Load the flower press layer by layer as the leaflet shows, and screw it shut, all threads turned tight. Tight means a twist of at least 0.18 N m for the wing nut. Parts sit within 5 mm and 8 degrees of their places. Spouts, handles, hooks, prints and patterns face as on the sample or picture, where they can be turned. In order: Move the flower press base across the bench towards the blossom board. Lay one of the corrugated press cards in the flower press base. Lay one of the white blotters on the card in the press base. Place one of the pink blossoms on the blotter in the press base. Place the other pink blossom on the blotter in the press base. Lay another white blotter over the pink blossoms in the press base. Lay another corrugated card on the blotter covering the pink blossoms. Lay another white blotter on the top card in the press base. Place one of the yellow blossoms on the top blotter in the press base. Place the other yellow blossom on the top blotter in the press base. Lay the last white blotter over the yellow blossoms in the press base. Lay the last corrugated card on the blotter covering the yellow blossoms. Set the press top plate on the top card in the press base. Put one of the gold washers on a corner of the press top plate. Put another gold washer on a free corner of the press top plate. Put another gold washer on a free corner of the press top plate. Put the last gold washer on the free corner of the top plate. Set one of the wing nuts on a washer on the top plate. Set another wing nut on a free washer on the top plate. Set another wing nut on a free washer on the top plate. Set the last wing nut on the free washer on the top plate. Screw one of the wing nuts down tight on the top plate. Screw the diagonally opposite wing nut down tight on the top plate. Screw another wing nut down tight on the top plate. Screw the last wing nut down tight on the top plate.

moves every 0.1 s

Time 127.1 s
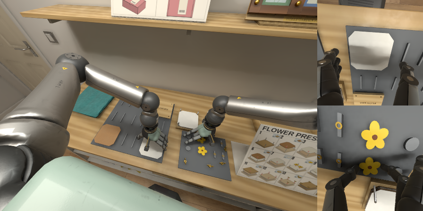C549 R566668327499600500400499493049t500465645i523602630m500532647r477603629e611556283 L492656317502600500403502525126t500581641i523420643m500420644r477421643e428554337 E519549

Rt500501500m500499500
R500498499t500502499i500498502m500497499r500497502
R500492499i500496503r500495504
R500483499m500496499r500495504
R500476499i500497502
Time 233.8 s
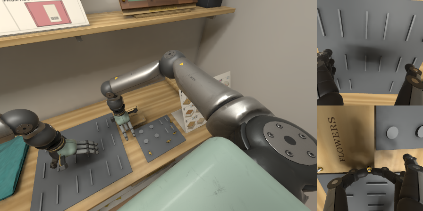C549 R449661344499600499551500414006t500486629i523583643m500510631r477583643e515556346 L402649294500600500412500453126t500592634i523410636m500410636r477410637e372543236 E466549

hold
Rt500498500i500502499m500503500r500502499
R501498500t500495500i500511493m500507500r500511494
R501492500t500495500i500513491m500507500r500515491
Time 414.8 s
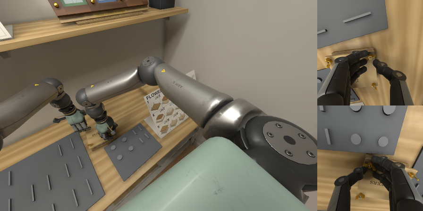C549 R429659331499600499437498423015t500486644i523512646m500519647r477512646e497556337 L389655341500600501454499589013t500516644i523486646m500485647r477486646e400560271 E466549

L501499498500441500500
L501499499499442500500
L502500499499442500500
L503500499500442500500
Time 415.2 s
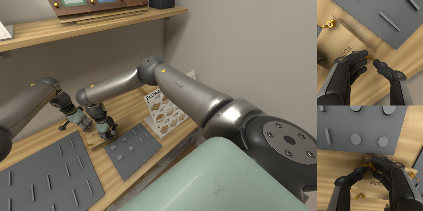C549 R429660331499600499437498423016t500486644i523512646m500519647r477512646e497556337 L389655341500600501405500531013t500516644i523486646m500485647r477486646e402564272 E466549

L502501498500440500500
L501503498500445500500
L502508498500466500500
L501511498500492500500
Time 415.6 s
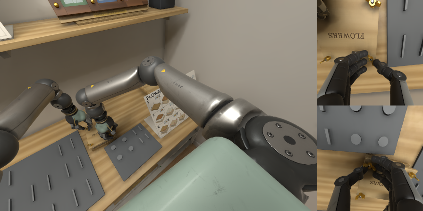C549 R429659331499600499437498423016t500486644i523512646m500519647r477512646e497556337 L389657341500600500414500449013t500516644i523486646m500485647r477486646e403568272 E466549

L501507499501522500500
L502502499501542500500
L501500498500532500500
L501499498500511500500
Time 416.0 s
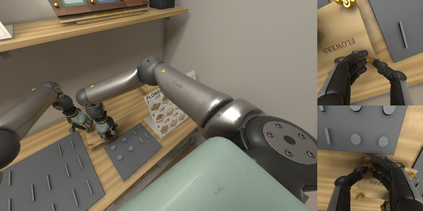C549 R429660331499600499437498423016t500486644i523512646m500519647r477512646e497556337 L389659341500600501401500487014t500517645i523486646m500485647r477486646e403568272 E466549

Lt500499500
hold
L502499499500501500500t500501500i500501500m500502499r500501500
L502499499500505500500t500498499
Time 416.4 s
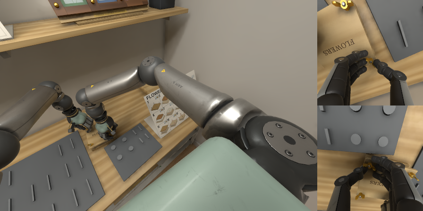C549 R429660331499600499437498423016t500486644i523512646m500519647r477512646e497556337 L389659341500600501401501489014t500517645i523486646m500486647r477486646e403568272 E466549

L501499499500510500500t500493498i500503499m500505499r500503499
L501499499500512500500t500488495i500505498m500506498r500505498e504494503
L502499499500512501500t500486494i500506497m500507497r500506497
L502499499500512501500t500489495i500504498r500504498
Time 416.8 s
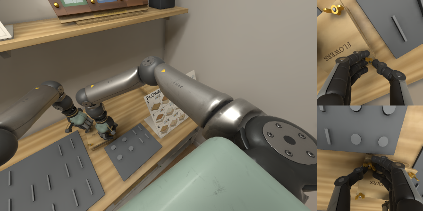C549 R429659331499600499437498423015t500486644i523512646m500519647r477512646e497556337 L388659341500600501400500506008t500513643i523491645m500488646r477490644e403566272 E466549

L503499499500512500500t500490497i500502500m500507498r500502500e502494502
L503498498500513500500t500492497
Rt500504499m500494500 L503498498500513500500
L503499498500513500500t500492497
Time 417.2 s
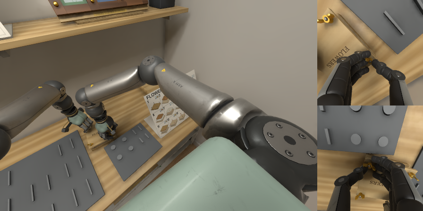C549 R429659331499600499437498423016t500486644i523512646m500519647r477512646e497556337 L388658341500600501403500524008t500513644i523492644m500488647r477492644e402563272 E466549

L502499498500512500500t500494498i500499500m500505498r500499500
L502499499500512500500t500496499i500498501m500504499r500498501
L502499499500513500500t500497499
L502499498500513500500t500498499i500498501m500503499r500498501
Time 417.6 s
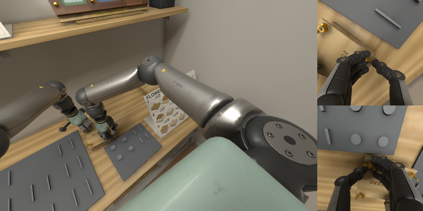C549 R429659331499600499437498423015t500486644i523512646m500519647r477512646e497556337 L388658341500600501408499540008t500514644i523491645m500488647r477491645e402562272 E466549

L502500498500512500500t500498500i500498501r500498501
L502500499500512500500t500499500
L502499499500512500500r500498501
L502500499500513500500i500499500m500502499
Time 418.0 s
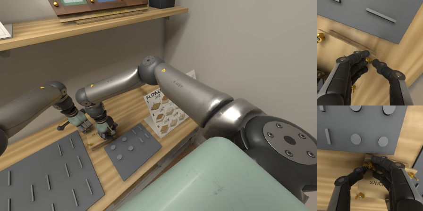C549 R429659331498600499437498423015t500486644i523512646m500519647r477512646e497556337 L389658341500600501419499558009t500515645i523489646m500488647r477489646e402561272 E466549

L502500499500513500500t500499499
L502499499500512500500i500499500
L501500499500512500500m500501500
L501500499500512500500m500502500
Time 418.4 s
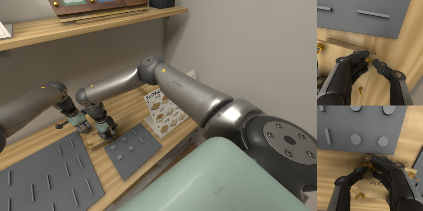C549 R429659331499600499437498423015t500486644i523512646m500519647r477512646e497556337 L389658341500600501431499573010t500515644i523489646m500488647r477488646e402560272 E466549

L502499499500513500500t500497499i500501500m500503499r500501499
L502499499500513500500t500496499
L501499499500512500500
L502499499500512500500
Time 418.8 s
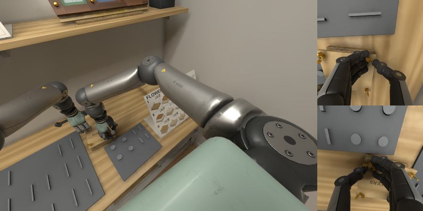C549 R429659331499600499437498423015t500486644i523512646m500519647r477512646e497556337 L389658341500600501447499585009t500515644i523489646m500488647r477489646e402559272 E466549

L502499499500512500500
L502500499500513500500t500497499
L502500499500513500500
L502499498500512500500t500498499
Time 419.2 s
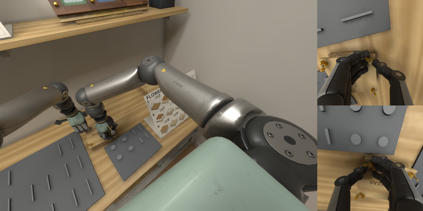C549 R429659331499600499437498423015t500486644i523512646m500519647r477512646e497556337 L389658341500600501461499592009t500515644i523489646m500488647r477489645e402558272 E466549

L502499499500512500500
L502499499500512500500i500499500
L502499499500513500500t500497499
L502500499500513500500i500501500
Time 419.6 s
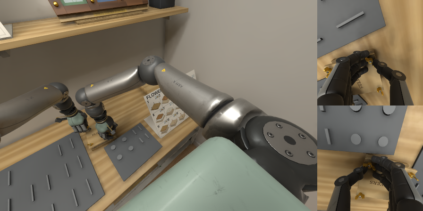C549 R429659331499600499437498423015t500486644i523512646m500519647r477512646e497556337 L389658341500600501479499598010t500515644i523489646m500488647r477489645e402556272 E466549

L502499499500512500500t500496499i500501500
L502499499500512500500m500504499
L502500499500513500500
L502499499500513500500t500497499m500503499
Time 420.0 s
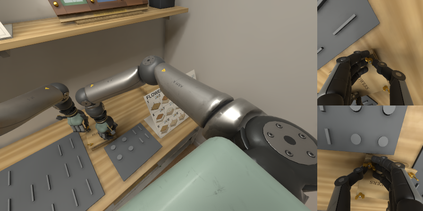C549 R429659331499600499437498423015t500486644i523512646m500519647r477512646e497556337 L389658341500600501500499600009t500515645i523490646m500488647r477489645e402555272 E466549

L502499498500513500500i500499500
L502500498500512500500t500498500r500499501
L502500499500512500500
L502499499500513500500e504505503
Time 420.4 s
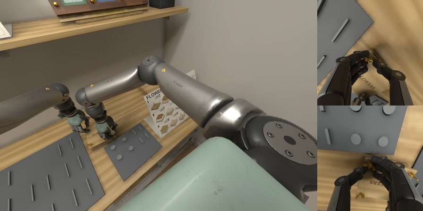C549 R429659331499600499437498423015t500486644i523512646m500519647r477512646e497556337 L389658341500600501516499599010t500515645i523489646m500488647r477489646e402554272 E466549

L502499499500513500500t500499499m500502499
L502500498500513500500i500499500
L502500498500513501500r500499500
L502500498500512500500t500499500
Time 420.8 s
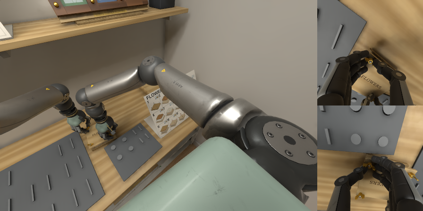C549 R429659331499600499437498423015t500486644i523512646m500519647r477512646e497556337 L389659341500600501537499593010t500516645i523488646m500488647r477488646e402554272 E466549

L502499499500513500500t500497499i500501500m500503499r500500499e504506501
L502499499500513500500t500495499m500504499r500502500
L502500498500513500500i500502500r500502500
L502499498500512500500
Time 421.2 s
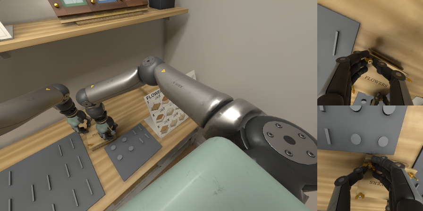C549 R429660331499600499437498423015t500486644i523512646m500519647r477512646e497556337 L389659341500600501554499584010t500515645i523489646m500487647r477489646e402555272 E466549

L502500498500512500500t500497499i500501500
L502500498500513500500t500498499i500499500m500503499r500499500
L502500498500513500500t500499499e503506501
R502504499 L502500498499513500500
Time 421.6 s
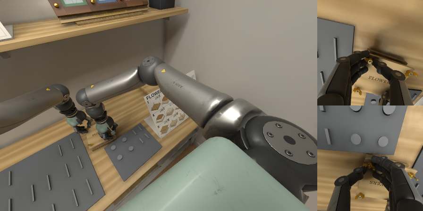C549 R429660331498600499437498423015t500486644i523512646m500519647r477512646e497556337 L389659341500600501569499572010t500515645i523489646m500487647r477489646e402555272 E466549

L501500498499513500500t500499500i500499500r500499500
R503505499 L502499498500513500500
L502499498500512500500e502505501
L501500498500512500500
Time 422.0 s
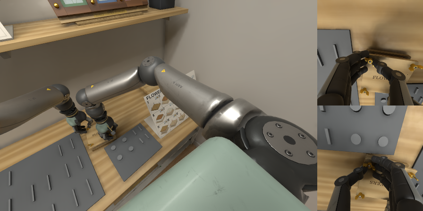C549 R429660331498600499437498423015t500486644i523512646m500519647r477512646e497557337 L389659341500600501580499560011t500515645i523489646m500487647r477488646e402555272 E466549

L502500498500513500500e503506500
L502500498500513500500t500500499m500503499
R502504499 L501500497500513500500
L501500498500513501500m500503499
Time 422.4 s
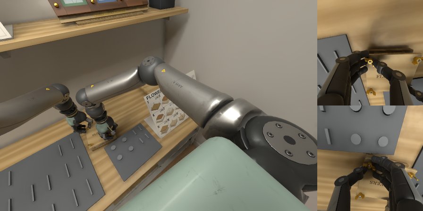C549 R429659331499600499437498423015t500486644i523512646m500519647r477512646e497556337 L389659341501600501591499542011t500515645i523488646m500487647r477488646e402555272 E466549

R502505499 L501500498500513501500t500498500m500504499
L502499498500513500500t500495499i500501500m500505499r500501500
L501499498500512500500t500494498i500502499m500506498r500502499
L501500498500512500500t500495498
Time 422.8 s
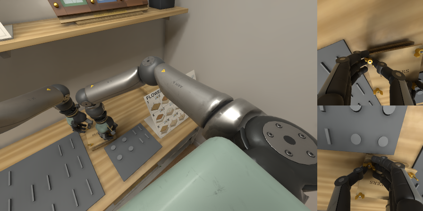C549 R429659331499600499437498423015t500486644i523512646m500519647r477512646e497556336 L389659341500600501597500526011t500515645i523489646m500486647r477488646e402553272 E466549

L501500498499512500500t500497499m500505498r500501500
L501499498499508500500t500498499i500499500r500499500
L501499498500503500500i500499501
Lt500499500
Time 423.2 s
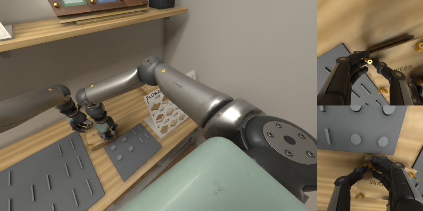C549 R429659331499600499437498423015t500486644i523512646m500519647r477512646e497556336 L389659341500600501599500513011t500515645i523490645m500486647r477489646e402553273 E466549

hold
L500500498500498500500m500504499
L501499498500486500500t500499500m500501500
L501498498500472500500t500500499m500499500
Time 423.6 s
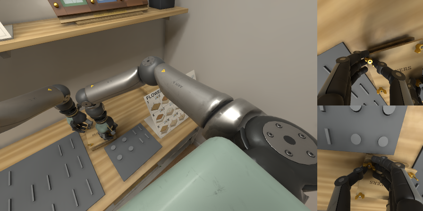C549 R429659331499600499437498423015t500486644i523512646m500519647r477512646e497556336 L389659341500600501599500516011t500515645i523489646m500486647r477489646e402553272 E466549

L501493498500459500500t500501500i500499500r500499500
L501488498500450500500
L500486499500446500500i500498500m500499500r500499500
L501486500500445500500i500498500r500498501
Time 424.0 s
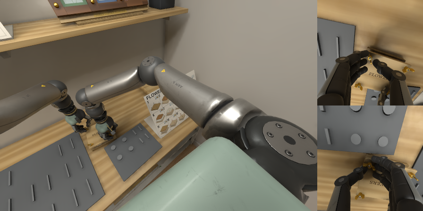C549 R429659331499600499437498423015t500486644i523512646m500519647r477512646e497556337 L389655341500600501560499580013t500515645i523488646m500485647r477488646e400555271 E466549

L501490501500446500500i500498500
L501496501500445500500m500500499
L502499500500445500500m500501499e507507505
L502498500500446500500r500499500e506500504
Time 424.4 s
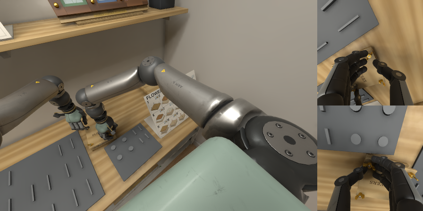C549 R429659331499600499437498423015t500486644i523512646m500519647r477512646e497556337 L389652342500600501481499598013t500516645i523486646m500485647r477486646e401558272 E466549

L501498501500446500500
L501498501500446500500e509502505
L501499500500445500500
L501498500500446500500e507500505
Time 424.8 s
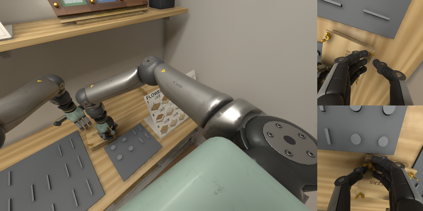C549 R429659331499600499437498423015t500486644i523512646m500519647r477512646e497556337 L389652343500600501415499553012t500516645i523486646m500485646r477486646e403558273 E466549

L501499500500445499500
L501498501500445500500e508502505
L501499500500445500500e506499505
R503504499 L501498500500449500500
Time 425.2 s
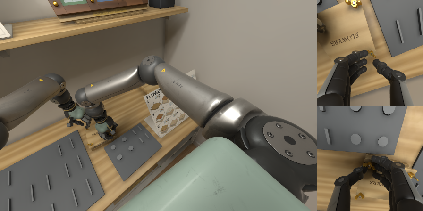C549 R429659331499600499437498423015t500485644i523512646m500519647r477512646e497556337 L389651344500600501401500483012t500516645i523486646m500485646r477486646e404556274 E466549

L501498499500468500500
R502505499 L502500498500489500500
hold
hold
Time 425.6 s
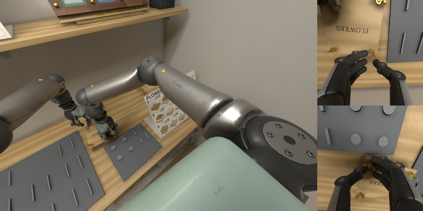C549 R429659331499600499437498423015t500486644i523512646m500519647r477512646e497556337 L389651344500600501415501447012t500516645i523486646m500485646r477486646e405558274 E466549

hold
hold
L501500497
hold
hold
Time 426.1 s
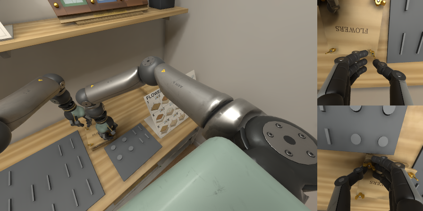C549 R429659331499600499437498423015t500486644i523512646m500519647r477512646e497556337 L389651344500600501415501447012t500516645i523486646m500485646r477486646e405558274 E466549

hold
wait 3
L500504493500494500500
L500509489500490500500
L499512491500492500500
